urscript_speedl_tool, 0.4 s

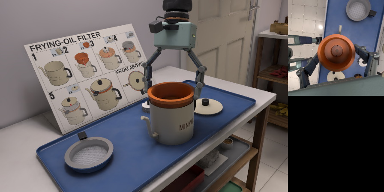R 53 269 561, -12 96 -25, -89 0 45, 126. Camera 1221, -3 43 90, 100 8 0

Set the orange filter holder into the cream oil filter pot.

speedl(in_tool([-0.009, 0.000, 0.032, 0.00, 0.00, 0.00]), a=5)
rq_move(39)
